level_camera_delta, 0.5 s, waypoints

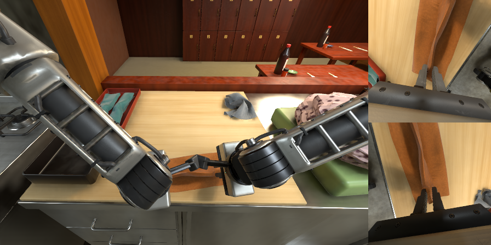R 99 387 252, -13 86 50, -13 -52 85, 14. L -61 387 228, -3 86 52, 13 52 -85, 14. Base. Head 0 40. Camera 414, 0 64 77, 100 0 0

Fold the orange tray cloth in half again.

R500495496496500499516 L501494496496500500516 B500500500
